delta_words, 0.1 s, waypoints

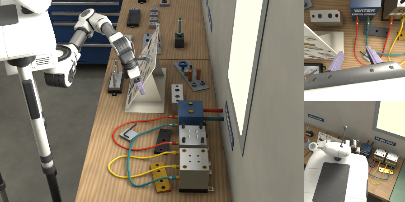R -59 1022 1491, 34 94 2, 19 -4 -98, 68. Base. Camera 1230, -1 59 81, 100 1 0

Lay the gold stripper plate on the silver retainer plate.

R right 21 down 8 near 58 tipaway 2 cw 17 B500499500
